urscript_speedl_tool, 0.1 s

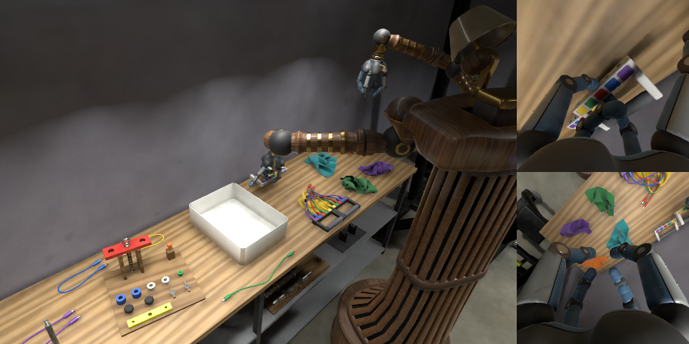R 629 625 1806, 0 100 0, -79 0 62, 44, tips 0 -32 178, 31 0 179, 0 31 178, -32 0 179. L 119 1103 1648, -10 99 9, -71 -1 -70, 105, tips 0 150 153, 23 -1 178, 0 26 114, -14 1 173. Base. Camera 1170, 3 54 84, 100 -5 0

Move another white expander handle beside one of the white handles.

speedl(in_tool([0.000, -0.008, -0.004, 0.00, 0.00, 0.00]), a=5) # right
rq_move(198) # right
set_thumb([0.000, 0.000, 0.000]) # right
set_index([0.000, 0.000, 0.000]) # right
set_middle([0.000, 0.000, 0.000]) # right
set_ring([0.000, 0.000, 0.000]) # right
speedl(in_tool([0.007, -0.004, -0.003, 0.00, 0.00, 0.00]), a=5) # left
rq_move(118) # left
set_thumb([0.000, 0.000, 0.000]) # left
set_index([0.000, 0.000, 0.000]) # left
set_middle([0.000, 0.000, 0.000]) # left
set_ring([0.000, 0.000, 0.000]) # left
set_base([0.053, 0.116, -0.01])
